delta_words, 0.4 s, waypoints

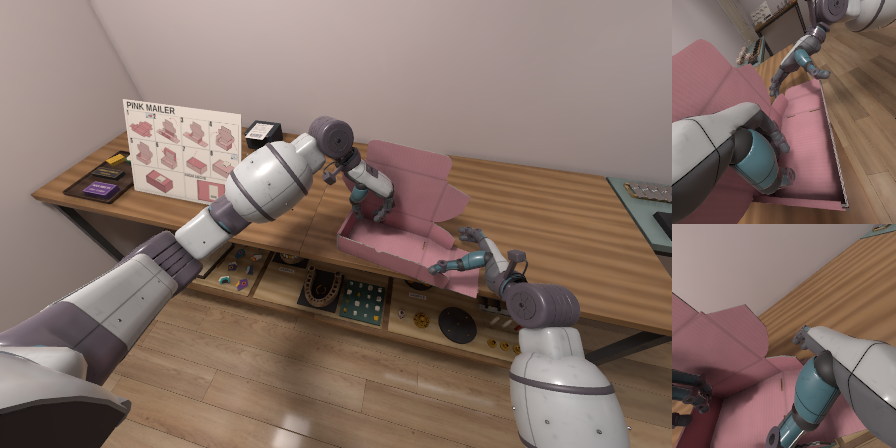R 286 571 412, -72 47 51, 65 21 73, 119, tips 21 -44 130, 30 159 130, 6 160 131. L 93 537 505, -5 100 0, -100 -5 2, 27, tips 21 -34 153, 29 -82 154, 6 -82 154. Base. Head 14 49. Camera 636, 0 75 66, 100 0 0

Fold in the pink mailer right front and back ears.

R down 2 near 1t500502502i500498504m500499501 L down 1 near 1 close 1t500501500i500500500m500500500 B500500500
